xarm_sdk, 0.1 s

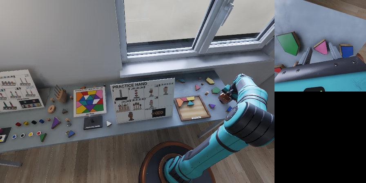R 311 -577 23, 0 0 -100, -99 -15 0, 57. Camera 140 298 898, 51 -26 -82, -45 -89 1
arm.set_servo_cartesian([311.2, -577.4, 23.3, -179.9, 0.0, -81.1])
arm.set_gripper_position(438)

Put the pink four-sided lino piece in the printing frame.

arm.set_servo_cartesian([311.4, -577.3, 23.7, -179.9, 0.0, -81.1])
arm.set_gripper_position(309)
